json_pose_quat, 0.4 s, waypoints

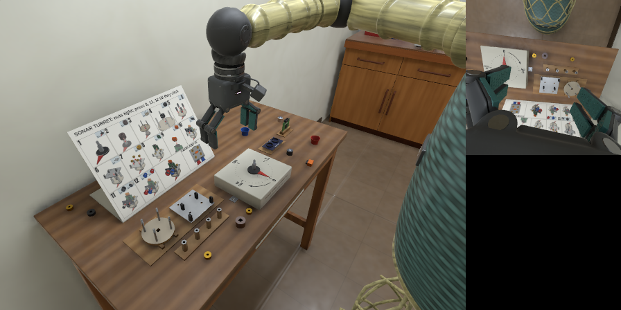R 569 4 300, 0 0 -100, 18 98 0, 112. Base. Camera 221 436 648, 50 -63 -59, -79 -62 0
{"arm": {"position": [0.569, 0.004, 0.300], "rotation": [0.000, -0.092, -0.996, 0.000], "gripper": 0.112}, "base": [0.000, 0.000, 0.000]}

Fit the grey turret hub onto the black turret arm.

{"arm": {"position": [0.557, 0.003, 0.228], "rotation": [0.002, -0.315, -0.949, 0.000], "gripper": 0.052}, "base": [0.000, 0.000, -0.001]}
